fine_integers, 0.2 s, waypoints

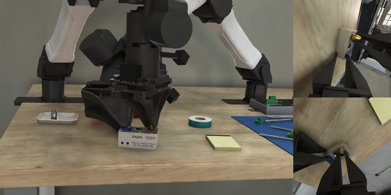R 450 -108 46, 1 1 -100, 61 79 2, 13. L 419 -150 25, 82 -21 -53, 51 -15 85, 25. Camera 1105 -252 226, -96 20 -20, 19 98 5
45033,-10756,4624,10188,29657,231,1321,41877,-15020,2545,17822,13462,7659,2506

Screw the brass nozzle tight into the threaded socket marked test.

44939,-10835,4615,16265,26849,286,1055,41873,-15026,2548,17830,13456,7642,2426
